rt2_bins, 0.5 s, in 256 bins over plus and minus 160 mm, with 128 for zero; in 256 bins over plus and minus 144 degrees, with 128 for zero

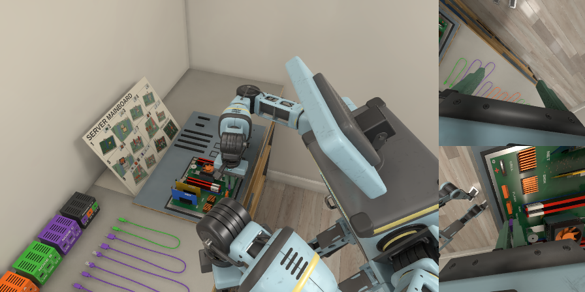R 412 -228 72, 0 0 -100, 87 -49 0, 7. L 526 200 299, 0 0 -100, 0 100 0, 110. Base. Camera 585 462 947, -14 -71 -69, -98 18 0

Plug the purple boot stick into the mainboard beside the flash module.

0 128 128 118 128 128 128 255 128 128 128 128 128 128 0 128 128 128
